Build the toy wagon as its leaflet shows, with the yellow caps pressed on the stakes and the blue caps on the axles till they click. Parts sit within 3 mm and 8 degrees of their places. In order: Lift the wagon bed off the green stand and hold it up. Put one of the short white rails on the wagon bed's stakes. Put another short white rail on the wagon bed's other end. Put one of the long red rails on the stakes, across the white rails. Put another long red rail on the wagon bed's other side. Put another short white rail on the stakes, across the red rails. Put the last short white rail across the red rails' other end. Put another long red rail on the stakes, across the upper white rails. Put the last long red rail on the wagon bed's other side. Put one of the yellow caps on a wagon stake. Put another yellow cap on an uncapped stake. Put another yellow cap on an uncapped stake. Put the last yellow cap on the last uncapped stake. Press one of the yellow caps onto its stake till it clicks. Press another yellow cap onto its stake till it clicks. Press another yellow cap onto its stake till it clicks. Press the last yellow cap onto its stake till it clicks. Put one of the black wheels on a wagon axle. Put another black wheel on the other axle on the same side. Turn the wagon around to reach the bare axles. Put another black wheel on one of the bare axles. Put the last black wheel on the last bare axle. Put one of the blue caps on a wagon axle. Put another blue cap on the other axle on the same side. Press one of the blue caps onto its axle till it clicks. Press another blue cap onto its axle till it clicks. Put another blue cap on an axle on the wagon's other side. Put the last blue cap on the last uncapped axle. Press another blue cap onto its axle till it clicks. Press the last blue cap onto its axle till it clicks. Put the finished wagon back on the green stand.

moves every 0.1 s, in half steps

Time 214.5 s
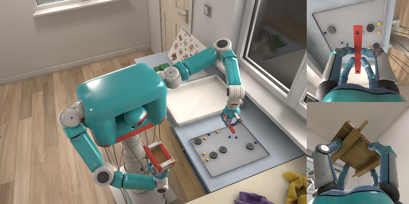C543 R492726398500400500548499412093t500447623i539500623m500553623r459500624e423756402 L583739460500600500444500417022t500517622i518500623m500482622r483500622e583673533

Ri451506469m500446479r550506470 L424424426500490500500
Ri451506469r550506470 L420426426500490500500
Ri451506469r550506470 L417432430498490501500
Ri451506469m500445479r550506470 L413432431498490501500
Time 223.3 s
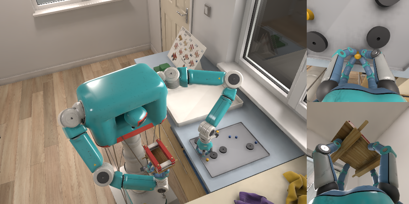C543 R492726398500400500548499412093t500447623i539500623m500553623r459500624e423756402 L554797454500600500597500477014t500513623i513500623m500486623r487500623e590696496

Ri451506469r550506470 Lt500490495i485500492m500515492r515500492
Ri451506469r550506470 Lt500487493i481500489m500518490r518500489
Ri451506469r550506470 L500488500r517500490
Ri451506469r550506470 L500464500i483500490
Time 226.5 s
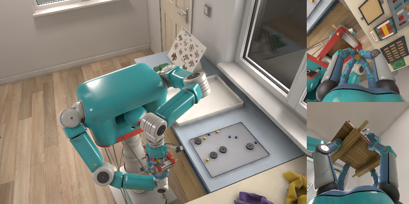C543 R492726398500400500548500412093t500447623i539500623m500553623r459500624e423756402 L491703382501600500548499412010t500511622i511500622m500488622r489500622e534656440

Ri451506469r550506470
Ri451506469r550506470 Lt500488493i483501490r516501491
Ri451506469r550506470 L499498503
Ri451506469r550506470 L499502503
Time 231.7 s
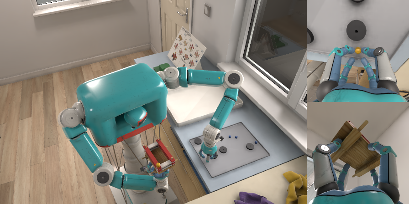C543 R492726398500400500548500412093t500447623i539500623m500553623r459500624e423756402 L558793443500600500597500477027t500520623i520500623m500480623r480500623e589693491

Ri451506469r550506470 L500522500
Ri451506469r550506470 L498518501
Ri451506469r550506470 L499516503
Ri451506469r550506470
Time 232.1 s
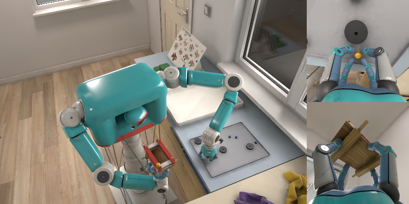C543 R492726398500400500548500412093t500447623i539500623m500553623r459500624e423755402 L558797443500600500597500477027t500520623i520500623m500480623r480500623e589696489

Ri451506469r550506470
Ri451506469r550506470 L498498501
Ri451506469r550506470
Ri451506469r550506470 Lt500495500i495500500m500505500r505500501
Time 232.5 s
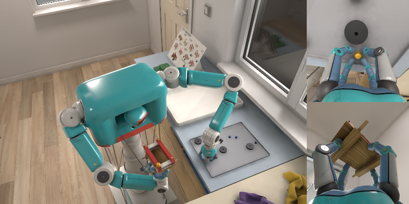C543 R492726398500400500548499412093t500447623i539500623m500553623r459500624e423755402 L558797443500600500597500477027t500520623i520500623m500480623r480500623e589696489

Ri451506469r550506470 Lr509500501
Ri451506469r550506470 Lt500494500i495500500m500505500r504500500
Ri451506469r550506470 Lt500494500i494500500m500505500r506500500
Ri451506469r550506470 Lm500505500
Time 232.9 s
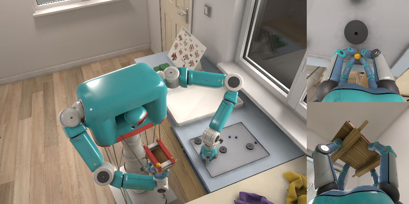C543 R492726398500400500548499412093t500447623i539500623m500553623r459500624e423755402 L558797443500600500597500477014t500513624i514500624m500485623r486500624e589696489

Ri451506469r550506470 Lt500497498i495500498m500505498r506500498
Ri451506469r550506470 Lt500493495i488500493m500512493r513500493
Ri451506469r550506470 Lt500489493i483500490m500517490r518500489
Ri451506469r550506470 L500486500t500488493i482500489m500517489r519500488
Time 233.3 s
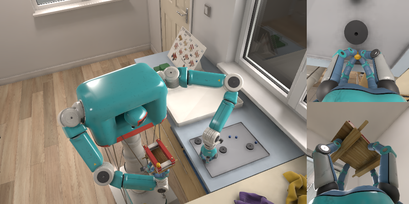C543 R492726398500400500548499412093t500447623i539500623m500553623r459500624e423755402 L558797443500600500597500477010t500511622i512500622m500488622r489500622e589696489

Ri451506469r550506470 L500460500m500517490
Ri451506469r550506470 L495428496
Ri451506469r550506470 L491396489500506500500
Ri451506469r550506470 L484378479500514500500e495430511
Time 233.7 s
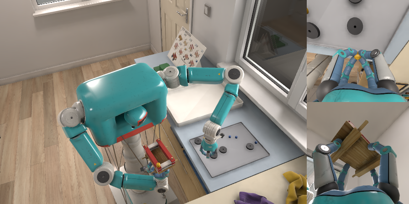C543 R492726398500400500548499412093t500447623i539500623m500553623r459500624e423755402 L557779441500600500597500474010t500511622i512500622m500488622r489500622e589688492

Ri451506469r550506470 L476374468500522500500e489430498
Ri451506469r550506470 L469376461500528500500e487442487
Ri451506469r550506470 L463376462502530499500e486444486
Ri451506469r550506470 L461376466500530500500e481444482
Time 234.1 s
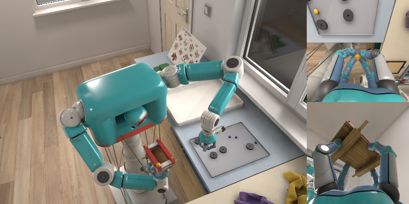C543 R492726398500400500548499412093t500447623i539500623m500553623r459500624e423755402 L550753433501600500589499455010t500511622i512500622m500488622r489500622e587674491

Ri451506469r550506470 L454378471500532500500
Ri451506469r550506470 L447378475500534500500
Ri451506469r550506470 L442380478502536499500
Ri451506469r550506470 L441382479501538497500
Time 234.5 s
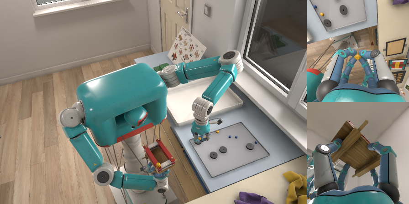C543 R492726398500400500548499412093t500447623i539500623m500553623r459500624e423755402 L539727428501600500574499433010t500511622i512500622m500488622r489500622e582663486

Ri451506469r550506470 L437384477499540498500
Ri451506469r550506470 L434390469500542500500e460452457
Ri451506469r550506470 L430398456500546500500e450454442
Ri451506469r550506470 L426418436500546500500
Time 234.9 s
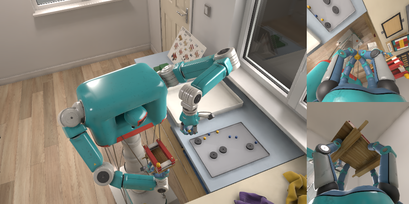C543 R492725398500400500548499412093t500447623i539500623m500553623r459500624e423755402 L524704419501600499549498413010t500511622i512500622m500488622r489500622e573652477

Ri451506469r550506470 L426446415500546500500
Ri451506469r550506470 L430474398499544498500
Ri451506469r550506470 L434490393499538498500
Ri451506469r550506470 L441502405499532498500
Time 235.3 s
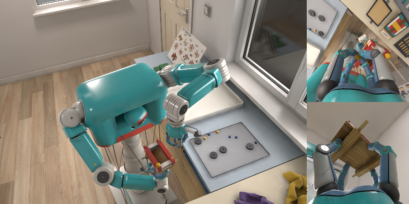C543 R492726398500400500548500412093t500447623i539500623m500553623r459500624e423755402 L509699398502600499520499402010t500511622i512500622m500488622r489500622e557652456

Ri451506469r550506470 L460518436499522498500
Ri451506469r550506470 L480524466497512499500
Ri451506469r550506470 L494514487
Ri451506469r550506470
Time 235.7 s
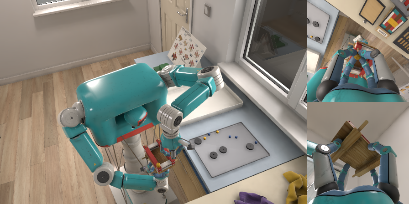C543 R492726398500400500548500412093t500447623i539500623m500553623r459500624e423755402 L505703390502600498511498401010t500511622i512500622m500488622r489500622e550655448

Ri451506469r550506470 Lt500489494i483501489m500516491r518501489
Ri451506469r550506470 Li483501489r519501489
Ri451506469r550506470 L499500503i483501490r519501489
Ri451506469r550506470 L498506501501500502500i483501490r519501489
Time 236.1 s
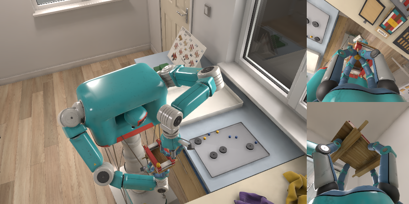C543 R492726398500400500548499412093t500447623i539500623m500553623r459500624e423755402 L505704390502600498512498401010t500511622i512500622m500488622r489500622e550655448

Ri451506469r550506470 L498512501i483501490r519501489
Ri451506469r550506470 L498514501i483501490r519501489
Ri451506469r550506470 L498516501i483501490r519501489
Ri451506469r550506470 L498518501i483502490r519501489
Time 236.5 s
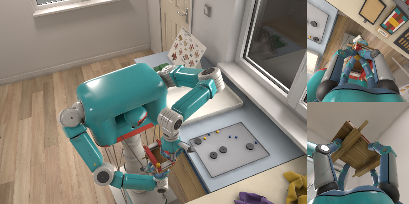C543 R492726398500400500548499412093t500447623i539500623m500553623r459500624e423755402 L505707390501600498512498401010t500511622i512500622m500488622r489500622e550657447

Ri451506469r550506470 L499516503i483502490r519502488
Ri451506469r550506470 Li483502490r519502488
Ri451506469r550506470 Li483502490r519502488
Ri451506469r550506470 L498496501i483502490r519502488
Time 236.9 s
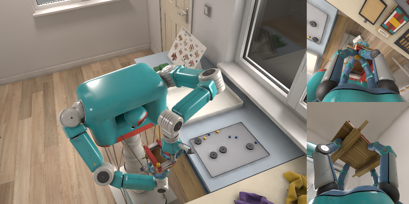C543 R492726398500400501548499412093t500447623i539500623m500553623r459500624e423755402 L505709390501600499512498401010t500511622i512500622m500488622r489500622e551658447

Ri451506469r550506470 Li483502490r519502488
Ri451506469r550506470 L498498501t500493497i489501495m500510495r512501494
Ri451506469r550506470 Lt500499499i498500499m500502499r502500499
Ri451506469r550506470 L499500503t500501500i501500500m500499500r499500500
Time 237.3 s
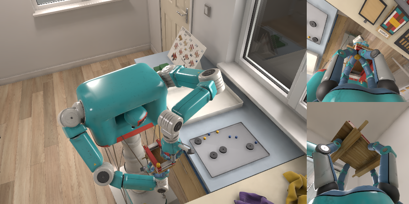C543 R492726398500400500548499412093t500447623i539500623m500553623r459500624e423755402 L505709390501600498512498401011t500512622i513500623m500487622r488500623e551658447

Ri451506469r550506470 L499498503t500503500i502500500m500498500r498500500
Ri451506469r550506470 L499486503t500503500i503500500m500497500r497500500
Ri451506469r550506470 L500462507t500505500i505500500m500495500r494500500
Ri451506469r550506470 L505448526502508499500t500505500i506500500m500495500r494500500
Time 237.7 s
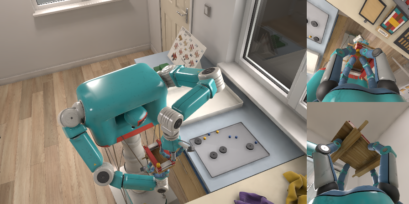C543 R492726398500400500548500412093t500447623i539500623m500553623r459500624e423755402 L505705391501600499511498401019t500516622i516500623m500484622r484500623e551657447

Ri451506469r550506470 L514456565502528499500t500504500
Ri451506469r550506470 L525474599500544500500t500503501m500497501
Ri451506469r550506470 L532490616500552500500e571492575
Ri451506469r550506470 L535506614502556499500e570502576
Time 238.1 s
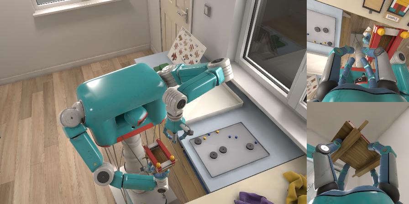C543 R492726398500400500548499412093t500447623i539500623m500553623r459500624e423755402 L511701412501600498478498402026t500520623i520500623m500480623r481500623e562653460

Ri451506469r550506470 L543526589502560499500r499500500
Ri451506469r550506470 L553552554503560501500
Ri451506469r550506470 L562578507503552501500
Ri451506469r550506470 L565594476502546499500
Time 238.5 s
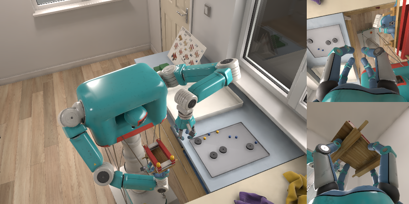C543 R492726398500400500548499412093t500447623i539500623m500553623r459500624e423755402 L523714420500600499441499420027t500520623i520500623m500480623r480500623e575662470

Ri451506469r550506470 L567598467502546499500
Ri451506469r550506470 L572598478502546499500
Ri451506469r550506470 L578596494500546500500e532556529
Ri451506469r550506470 L580592509499546498500e532546544
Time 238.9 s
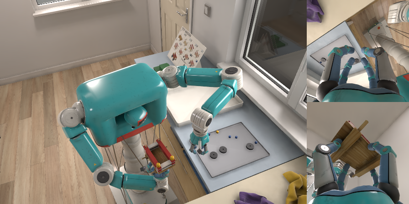C543 R492726398500400500548500412093t500447623i539500623m500553623r459500624e423755402 L539736416500600500417500444027t500520623i520500623m500480623r480500623e581676473

Ri451506469r550506470 L583586524499546498500
Ri451506469r550506470 L585582537500546500500
Ri451506469r550506470 L588576545500546500500
Ri451506469r550506470 L588572552500546500500
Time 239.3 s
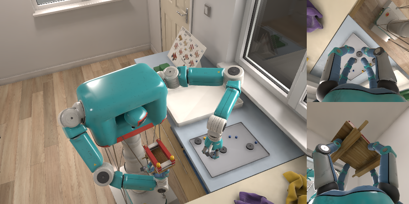C543 R492726398500400500548500412093t500447623i539500623m500553623r459500624e423756402 L558754423500600499403499475027t500520623i520500623m500480623r480500623e588685486

Ri451506469r550506470 L584568562502546499500
Ri451506469r550506470 L573564574501544497500
Ri451506469r550506470 L551560591499544498500
Ri451506469r550506470 L524554604500542500500
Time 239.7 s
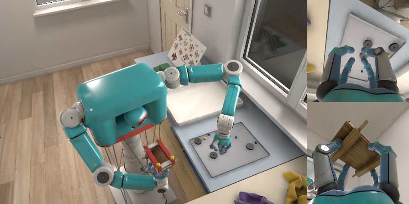C543 R492726398500400500548499412093t500447623i539500623m500553623r459500624e423756402 L572768441500600499400500508027t500520623i520500623m500480623r480500623e591688504

Ri451506469r550506470 L497546615500540500500e495488583
Ri451506469r550506470 L477538616500536500500e491478580
Ri451506469r550506470 L464532615500532500500e487480578
Ri451506469r550506470 L458530614502528499500
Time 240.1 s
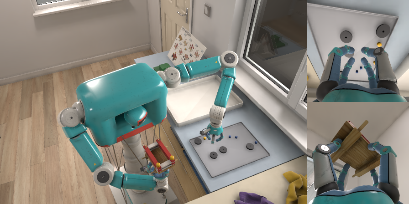C543 R492726398500400500548499412093t500447623i539500623m500553623r459500624e423755402 L567777466500600499406500534027t500520623i520500623m500480623r480500623e589685522

Ri451506469r550506470 L458534610502528499500
Ri451506469r550506470 L466538593501526502500
Ri451506469r550506470 L478542558501514502500
Ri451506469r550506470 L490538528
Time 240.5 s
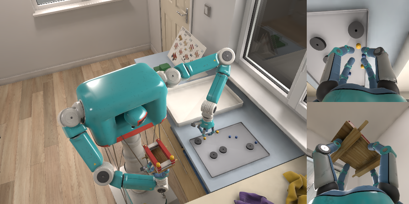C543 R492725399500400500548499412093t500447623i539500623m500553623r459500624e423755402 L560786482500600500412500547027t500520623i520500623m500480623r480500623e586684531

Ri451506469r550506470 L497520509500500500500
Ri451506469r550506470
Ri451506469r550506470
Ri451506469r550506470
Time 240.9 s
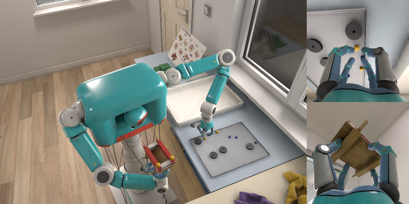C543 R492725398500400500548499412093t500447623i539500623m500553623r459500624e423755402 L560787483500600500412500547027t500520623i520500623m500480623r480500623e586686531

Ri451506469r550506470 L500498500
Ri451506469r550506470
Ri451506469r550506470 L500498500
Ri451506469r550506470
Ri451506469r550506470
Ri451506469r550506470 L499498498
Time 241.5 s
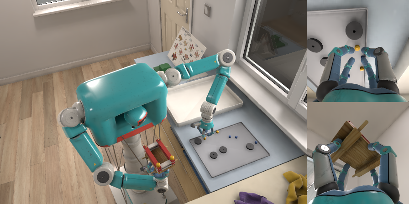C543 R492726398500400500548499412093t500447623i539500623m500553623r459500624e423755402 L560787483500600500412500547027t500520623i520500623m500480623r480500623e587686531

Ri451506469r550506470
Ri451506469r550506470
Ri451506469r550506470 L500512500
Ri451506469r550506470 L502528499
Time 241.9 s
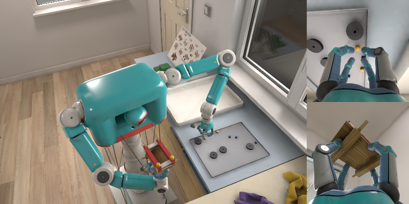C543 R492725398500400500548499412093t500447623i539500623m500553623r459500624e423755402 L560789482500600500412500547027t500520623i520500623m500480623r480500623e587687530

Ri451506469r550506470 L500532500
Ri451506469r550506470 L500526500
Ri451506469r550506470 L498520501
Ri451506469r550506470 L500518500
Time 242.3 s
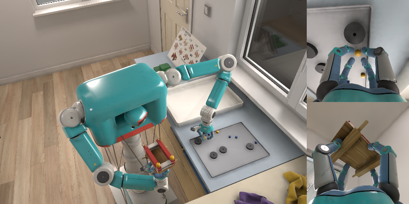C543 R492726398500400500548499412093t500447623i539500623m500553623r459500624e423755402 L561795482500600500412500547027t500520623i520500623m500480623r480500623e588692527

Ri451506469r550506470 L500512500
Ri451506469r550506470
Ri451506469r550506470 L498498501
Ri451506469r550506470
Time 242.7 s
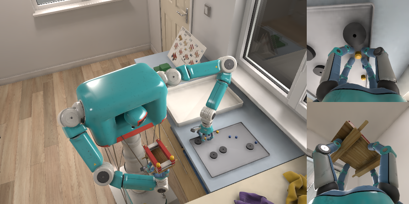C543 R492726398500400500548499412093t500447623i539500623m500553623r459500624e423755402 L561797482500600500412500547027t500520623i520500623m500480623r480500623e588693527

Ri451506469r550506470 Lt500497500i499500500m500502500r502500500
Ri451506469r550506470 Lt500494500i491500500m500505500r504500500
Ri451506469r550506470 Lr504500500
Ri451506469r550506470 Lt500494500i496500500m500505500r505500500
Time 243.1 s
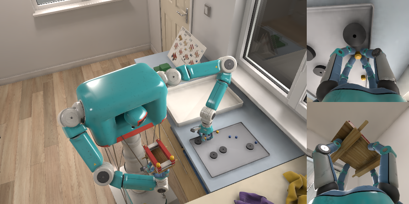C543 R492726398500400500548499412093t500447623i539500623m500553623r459500624e423755402 L560797482500600500412500547019t500515623i515500623m500483623r482500623e588693527

Ri451506469r550506470 Lt500496500i496500500m500505500r505500500
Ri451506469r550506470 Lm500505500r505500500
Ri451506469r550506470 Lt500498499i498500499m500503499r502500499
Ri451506469r550506470 Lt500493496i491500495m500510494r509500495
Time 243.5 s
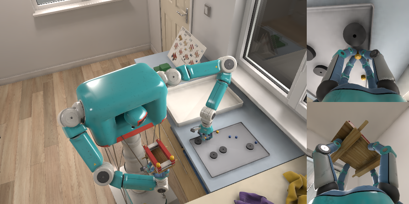C543 R492726398500400500548499412093t500447623i539500623m500553623r459500624e423755402 L560797482500600500412500547013t500513624i513500623m500486624r486500624e588693527

Ri451506469r550506470 L500496500t500488493i484500491m500516490r515500491
Ri451506469r550506470 L500478500t500487492i483500489m500518488r518500489
Ri451506469r550506470 L499452498i484500490m500517490r517500490
Ri451506469r550506470 L500422486
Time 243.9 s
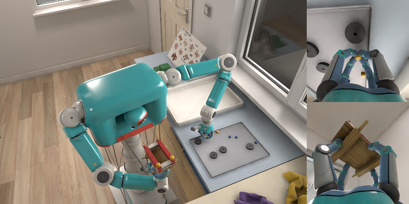C543 R492726398500400500548499412093t500447623i539500623m500553623r459500624e423755402 L561792481500600500412500547009t500511622i510500622m500488622r487500622e588690528

Ri451506469r550506470 L502400467i485500491
Ri451506469r550506470 L505396446500498500500
Ri451506469r550506470 L506404426500496500500
Ri451506469r550506470 L504410416500496500500
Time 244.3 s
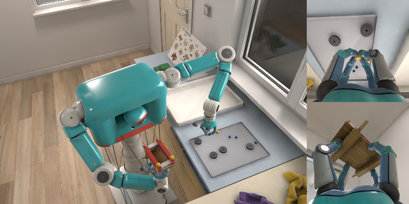C543 R492725398500400500548499412093t500447623i539500623m500553623r459500624e423755402 L562771470500600500411500546009t500511622i510500622m500488622r487500622e586681528

Ri451506469r550506470 L500410413500496500500e511486447
Ri451506469r550506470 L489410418500496500500e510484443
Ri451506469r550506470 L475408423500496500500e508482437
Ri451506469r550506470 L457406432500496500500
